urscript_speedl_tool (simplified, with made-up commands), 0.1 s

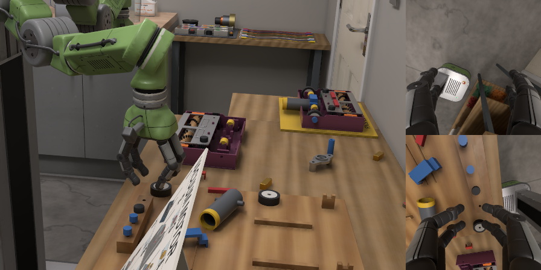R -78 437 944, 2 99 10, -94 -2 34, 32, tips 18 -24 146, 18 24 147, -18 24 147, -18 -24 146. L -268 439 1897, 0 100 0, 96 0 29, 126, tips 18 74 147, 18 -74 147, -18 -74 147, -18 74 147. Base. Camera 524, 1 35 94, 100 -4 0

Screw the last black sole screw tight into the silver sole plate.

right: speedl(in_tool([0.075, 0.044, 0.030, -0.05, -0.11, -0.85]), a=5)
right: rq_move(191)
right: set_thumb([0.000, 0.000, 0.000])
right: set_index([0.000, 0.000, 0.000])
right: set_middle([0.000, 0.000, 0.000])
right: set_ring([0.000, 0.000, 0.000])
left: speedl(in_tool([0.000, 0.000, 0.000, 0.00, 0.00, 0.00]), a=5)
left: rq_move(0)
left: set_thumb([0.000, 0.000, 0.000])
left: set_index([0.000, 0.000, 0.000])
left: set_middle([0.000, 0.000, 0.000])
left: set_ring([0.000, 0.000, 0.000])
set_base([0.000, 0.000, 0.00])
